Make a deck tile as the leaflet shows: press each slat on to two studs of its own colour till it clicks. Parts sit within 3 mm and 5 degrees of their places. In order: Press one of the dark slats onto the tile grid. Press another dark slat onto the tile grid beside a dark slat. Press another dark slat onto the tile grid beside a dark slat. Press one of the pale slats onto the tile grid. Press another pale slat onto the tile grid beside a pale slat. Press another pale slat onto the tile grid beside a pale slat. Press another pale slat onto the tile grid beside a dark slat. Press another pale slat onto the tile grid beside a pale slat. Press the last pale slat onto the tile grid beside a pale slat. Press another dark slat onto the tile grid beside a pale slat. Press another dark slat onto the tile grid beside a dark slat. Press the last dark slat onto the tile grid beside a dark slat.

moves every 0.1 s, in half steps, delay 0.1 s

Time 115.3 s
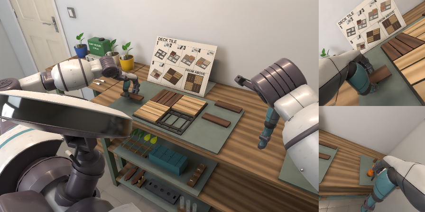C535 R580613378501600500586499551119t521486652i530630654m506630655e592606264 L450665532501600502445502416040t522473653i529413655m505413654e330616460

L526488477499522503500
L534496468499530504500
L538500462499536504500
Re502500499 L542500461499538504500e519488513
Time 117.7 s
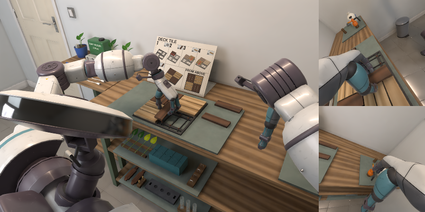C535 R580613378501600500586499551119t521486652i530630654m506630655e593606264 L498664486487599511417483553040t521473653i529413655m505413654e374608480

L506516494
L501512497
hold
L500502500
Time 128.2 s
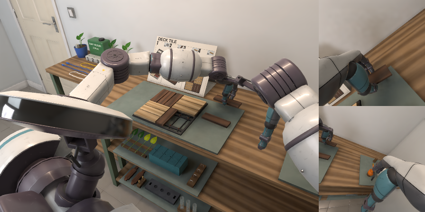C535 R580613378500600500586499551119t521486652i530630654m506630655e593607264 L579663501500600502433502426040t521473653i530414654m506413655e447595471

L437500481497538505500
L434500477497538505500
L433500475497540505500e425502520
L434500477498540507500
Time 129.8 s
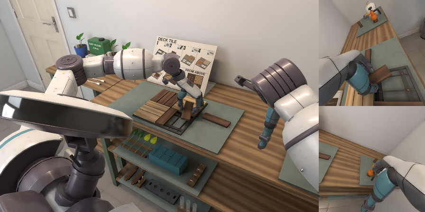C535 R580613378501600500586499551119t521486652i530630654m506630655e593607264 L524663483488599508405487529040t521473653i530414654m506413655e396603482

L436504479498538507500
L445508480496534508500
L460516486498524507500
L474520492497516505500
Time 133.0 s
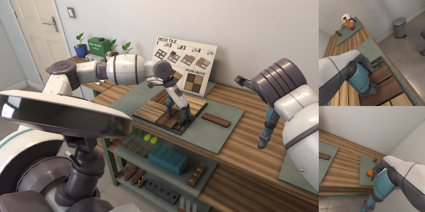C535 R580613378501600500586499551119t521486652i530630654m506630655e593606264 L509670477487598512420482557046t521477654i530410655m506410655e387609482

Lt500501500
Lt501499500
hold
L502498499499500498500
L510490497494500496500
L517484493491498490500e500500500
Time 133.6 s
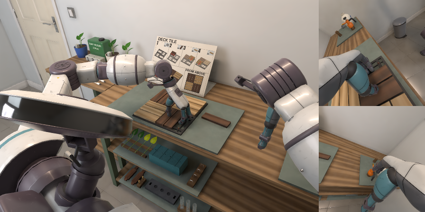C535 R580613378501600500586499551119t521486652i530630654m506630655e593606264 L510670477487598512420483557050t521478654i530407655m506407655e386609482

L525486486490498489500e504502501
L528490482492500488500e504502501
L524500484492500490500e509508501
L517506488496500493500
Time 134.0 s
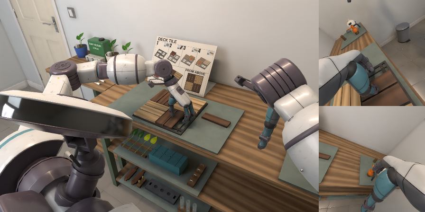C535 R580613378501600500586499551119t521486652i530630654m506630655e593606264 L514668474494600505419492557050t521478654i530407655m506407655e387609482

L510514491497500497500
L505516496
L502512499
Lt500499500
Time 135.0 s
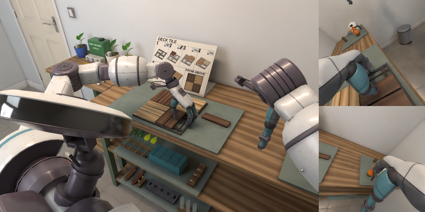C535 R580613378501600500586499551119t521486652i530630654m506630655e592606264 L517669473496600503418495557051t521478653i530407655m506407655e389611483

L504466501499496498500t500499500
L511470501499488498500
L519484500499480498500t500501500
L530496501499472498500e508482499
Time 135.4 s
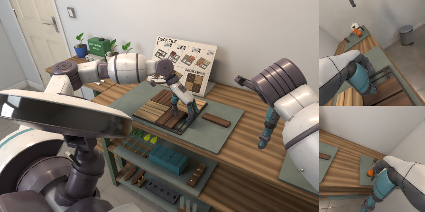C535 R580613378501600500586499551119t521486652i530630654m506630655e593606264 L518664473497600503417496556049t521476654i530407655m506407655e388609482

L537500503502464499500
L539500504502460499500
L539498504501460497500
L539500502501460496500
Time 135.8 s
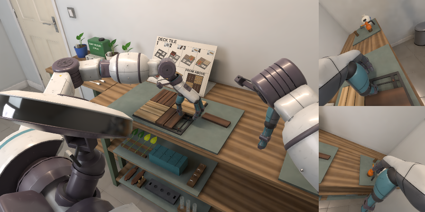C535 R580613378501600500586499551119t521486652i530630654m506630655e593606264 L525663473497600502406496533050t521477654i530407655m506407655e391606482

L540500502501460496500
L540500502501460497500e527474500
L539500504501460497500e530470496
L540500502503460497500
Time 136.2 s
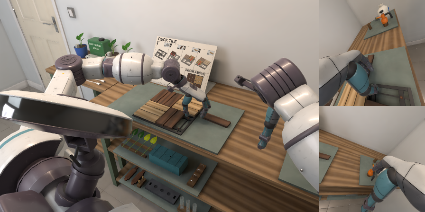C535 R580613378501600500586499551119t521486652i530630654m506630655e593606264 L533663474498600501400498505050t521477654i530407655m506407655e396602482

L539500502503460497500
L540500502501460497500
L541498503501458497500
L541500503502458499500e551482494
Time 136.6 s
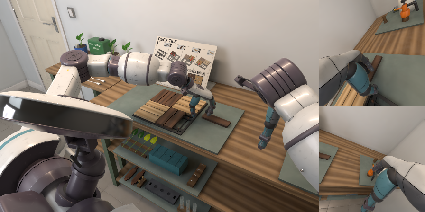C535 R580613378501600500586499551119t521486652i530630654m506630655e593607264 L542663474499600500403499476050t521477654i530407655m506407655e403598482

L541500503504460499500e552478492
Re499496496 L540500502504460499500
L539502502502460499500
L541500503501460497500
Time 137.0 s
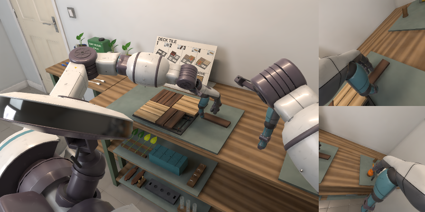C535 R580613378501600500586499551119t521486652i530630654m506630655e593607264 L549663475500600501412500452050t521477654i530407655m506407655e414594480

L537510503501460497500
L532516502504466499500
L526520502502474499500
L515518501502484499500
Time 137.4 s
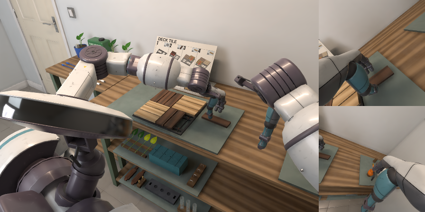C535 R580613378501600500586499551119t521486652i530630654m506630655e592606264 L558665475501600501431501427050t521477654i530407655m506407655e426593478

L506512500
hold
L500502500
hold
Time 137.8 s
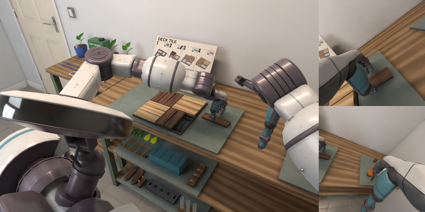C535 R580613378501600500586499551119t521486652i530630654m506630655e592606264 L560668476501600501437502423050t521477654i530407655m506407655e430594477

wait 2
L500510500
L499522503
L499528503
L501524502e503506501
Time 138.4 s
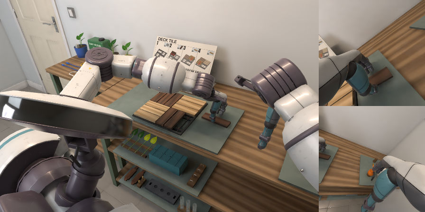C535 R580613378501600500586499551119t521486652i530630654m506630655e592606264 L560670476501600502436502423050t521477654i530407655m506407655e430596477

L500518500e504500501
L500512500
hold
L500506500
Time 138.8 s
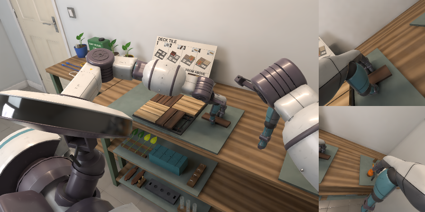C535 R580613378501600500586499551119t521486652i530630654m506630655e592606264 L560673476502600502436502423050t521477653i530407655m506407655e431596477

hold
hold
Lt500496500i500504500m500504500
Lt500495500i500505500m500506500
Li500505500
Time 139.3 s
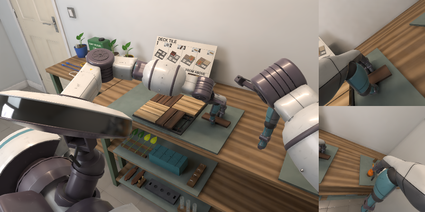C535 R580613378501600500586499551119t521486652i530630654m506630655e592606264 L560673476501600501436502423049t521477653i530408655m506408655e431597477

Lt501494500i500505500m500506500
Li500505500
Lt501496499i500501499m500501499
Lt501491498i500503499m500501499
Lt501487497i500505498m500503498
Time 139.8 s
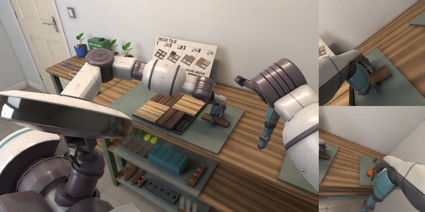C535 R580613378501600500586499551119t521486652i530630654m506630655e592606264 L560673476501600501436502423042t521476654i530413654m506414655e431596477

L500500500t501486498i500506499
L501488502i500507499m500504499
L501470502502500499500
L500450500
L497448497500504500500
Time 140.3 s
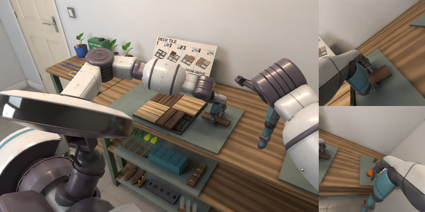C535 R580613378500600500586499551119t521486652i530630654m506630655e592606264 L560671476501600502436502423040t521473653i530413655m506413654e430596477

L491462499501510502500e481478500
L483480499501518504500e472484503
L474492498499528504500e461498509
L465500497497534505500e451506512
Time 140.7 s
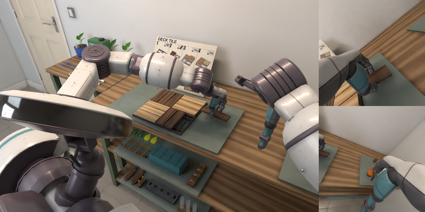C535 R580613378501600500586499551119t521486652i530630654m506630655e592606264 L558663476500600502431502428040t521473653i530413655m506413655e427592477

L463498497497538505500e447504511
L463500495497540505500e451508510
L463500497497540505500e452512509
L463500497497540505500e456512508
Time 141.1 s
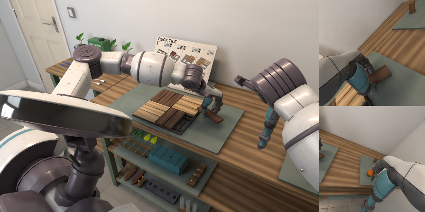C535 R580613378501600500586499551119t521486652i530630654m506630655e592606264 L551663475497600502414498448040t521473653i530413655m506413655e417593479

L463500495497540505500e460512507
L463496495497538505500e459508505
L463500495498538507500
L463502495498540507500
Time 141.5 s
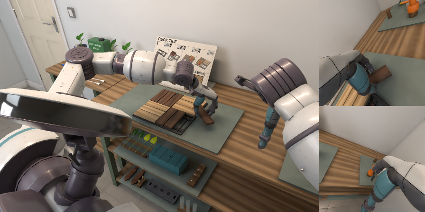C535 R580613378501600500586499551119t521486652i530630654m506630655e592606264 L543663474494600503403495474040t521473653i530413655m506413655e408595481

L465498497498540507500
L463500495498538507500
L463500495498538507500e480514502
L462500493497540505500e480514502
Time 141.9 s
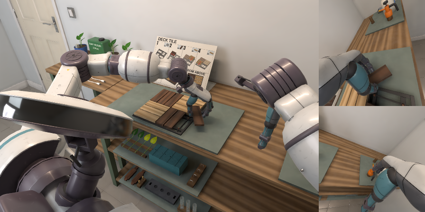C535 R580613378501600500586499551119t521486652i530630654m506630655e592606264 L535663473490599506401490502040t521473653i530413655m506413655e402598482

L463500495498540507500e481512500
L463500495498538507500e488512502
L463500495496538508500e488512502
L465502495496538508500
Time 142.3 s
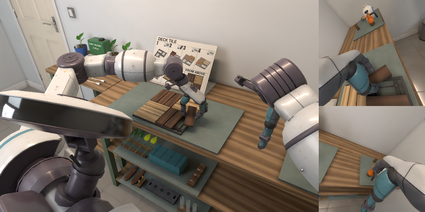C535 R580613378501600500586499551119t521486652i530630654m506630655e592606264 L527663472488599508406486530040t521473653i530413655m506413655e398601482

L467506496498536507500
L473512496498528507500
L480518498499520504500
L489520497
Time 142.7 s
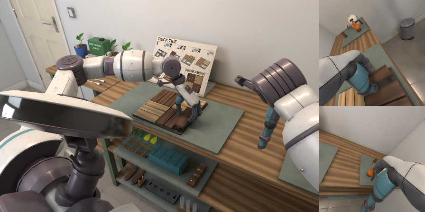C535 R580613378501600500586499551119t521486652i530630654m506630655e592606264 L521664471487599510415484551040t521473653i530413655m506413655e396604482

L496516499499504503500
L500510500
hold
hold
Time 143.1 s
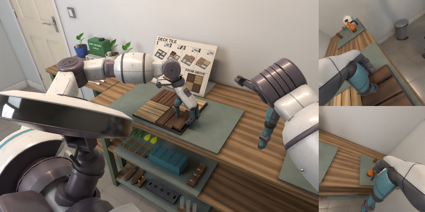C535 R580613378501600500586499551119t521486652i530630654m506630655e592606264 L519667471486598511420483557040t521473653i530413655m506413655e396606483

hold
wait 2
L501504497
L501508497502502499500
L502510499
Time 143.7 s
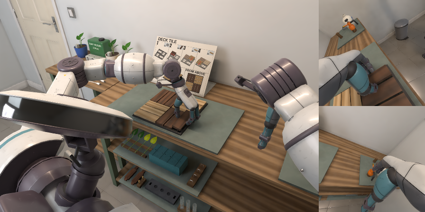C535 R580613378501600500586499551119t521486652i530630654m506630655e592606264 L519667471486598511420482557040t521473653i530413655m506413655e396606483

L502508499
L500506500
L500506500
L500506500
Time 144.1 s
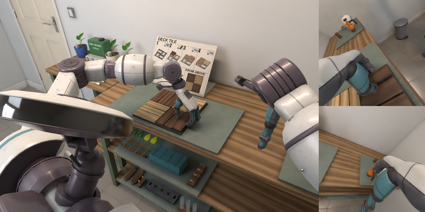C535 R580613378501600500586499551119t521486652i530630654m506630655e592606264 L519669470486598512420482557040t521473653i530413655m506413655e396607483

hold
L500502500
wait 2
Lt500494499i500504499m500502499
Lt500501500i500501500m500501500
Li500499500m500499500
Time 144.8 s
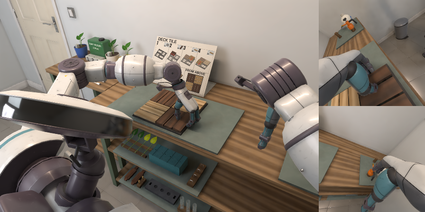C535 R580613378501600500586499551119t521486652i530630654m506630655e592606264 L519670470486598512420482557040t521474653i530413655m506413655e396607483

hold
Lt500501500i500499500m500498500
Li500499500
Lt500504500i500496500m500496500
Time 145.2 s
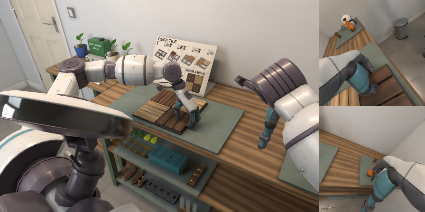C535 R580613378501600500586499551119t521486652i530630654m506630655e592606264 L519670471486598512420482557043t521475653i530412655m506412655e396607483

Lt500503500i500495500m500495500
Lt500501500m500496500
hold
hold
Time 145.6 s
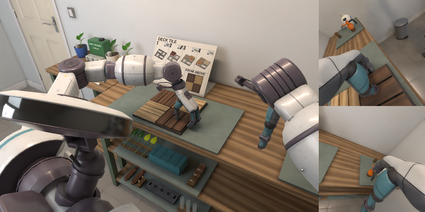C535 R580613378501600500586499551119t521486652i530630654m506630655e592606264 L519670471486598512420482557051t521478653i530407655m505407655e396607483

L500498500
L506494498497500497500e496494499
L513488494493498492500
L522484489492498488500
L526486483492500488500
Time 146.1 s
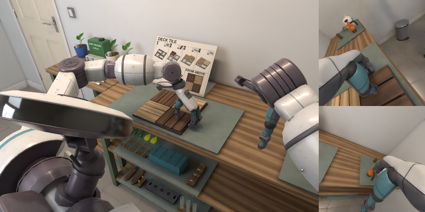C535 R580613378501600500586499551119t521486652i530630654m506630655e592606264 L520670470488599510420484557050t521477653i530407655m505406655e396607483

L526494483492500490500
L522504484493500492500
L515512489
L506516494
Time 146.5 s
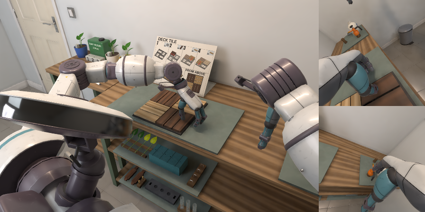C535 R580613378501600500586499551119t521486652i530630654m506630655e592606264 L526668466496600504418494558050t521477653i530407655m505406655e397609483

L501514497499500498500
L500510500
Lt501499500
hold
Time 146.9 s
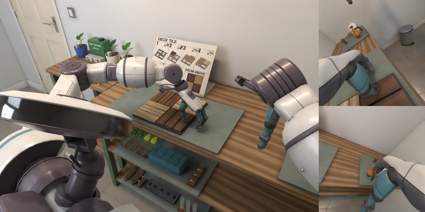C535 R580613378501600500586499551119t521486652i530630654m506630655e592606264 L527669465497600504418495558051t520478653i530407655m505406655e398610483

hold
L497498499t501502500i500497500m500497500
L494486496t501507500i500493500m500494500e489492499
L491476499499496498500t501511500i500490500m500491500e487482498
L486468502499492498500t500511500i500489500m500489500
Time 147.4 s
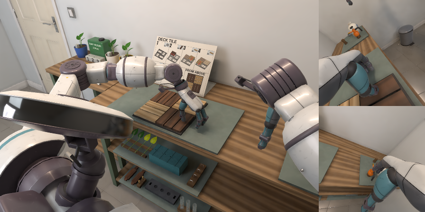C535 R580613378500600500586499551119t521486652i530630654m506630655e592606264 L527668465497600503418496558059t522482653i530402655m505402655e397610483

L476452510499484498500t500511500i500489500m500489500
L463436516497476499500t500511500i500489500m500489500
L455422523499468498500t500511500i500489500m500489500e434466492
L451416524499466498500t500511500i500489500m500489500e432460486
